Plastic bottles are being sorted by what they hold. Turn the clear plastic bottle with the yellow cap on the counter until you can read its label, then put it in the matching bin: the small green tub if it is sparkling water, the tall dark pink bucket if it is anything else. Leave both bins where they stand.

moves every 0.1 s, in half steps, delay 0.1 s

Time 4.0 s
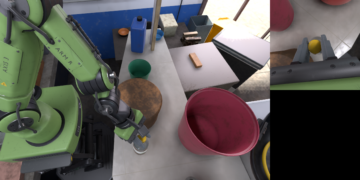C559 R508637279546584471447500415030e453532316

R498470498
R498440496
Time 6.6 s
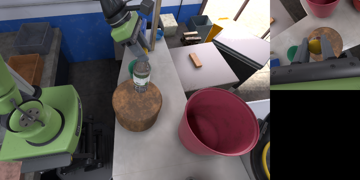C559 R508586338553584487478499402030e424520311

R498496626502478498500
R498500626502478500500
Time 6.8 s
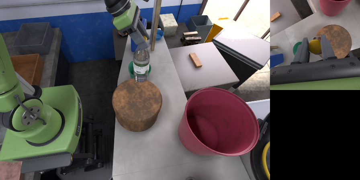C559 R508586352555583491486499401030e425522319

R498510624500480500500
R498536610500482498500
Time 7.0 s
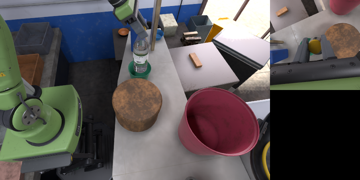C559 R508587366555584496494499400030e427525326

R498566592502484498500
R498594556502488498500
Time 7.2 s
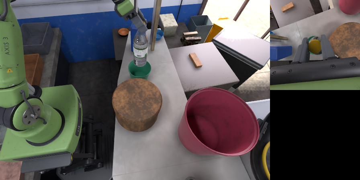C559 R508595380555583500501499400030e430532337

R500612524
R498620502500498500500
